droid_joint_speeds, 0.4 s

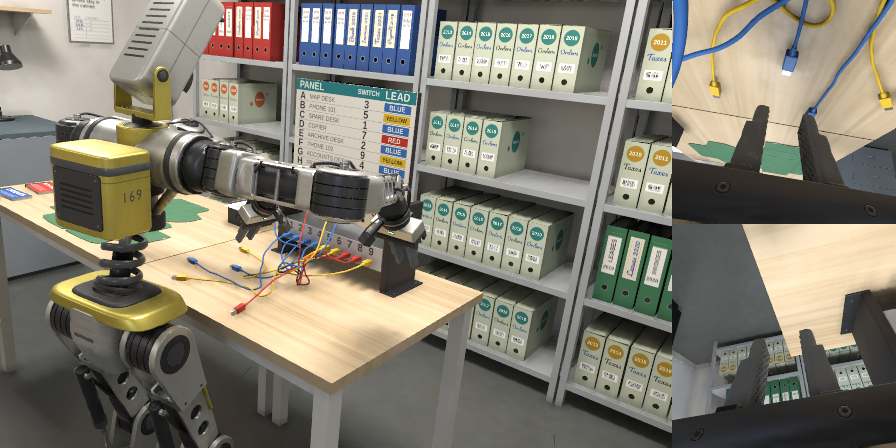R joints 75 108 -85 121 75 -53 29, 361 -485 186, 49 -9 -86, 17 98 0, 29. L joints 88 -6 -110 80 81 -104 163, 411 20 114, 13 56 -82, -97 23 0, 28. Torso joints 443. Base. Camera -805 -940 647, 84 46 -30, 50 -86 7

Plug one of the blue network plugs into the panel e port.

[0.00, 0.00, 0.00, 0.00, 0.00, 0.00, 0.00, 0.74, -0.23, 0.01, -0.16, -0.14, -0.18, 0.18, -0.02, 0.75, 0.000, 0.000, 0.000, 0.000]
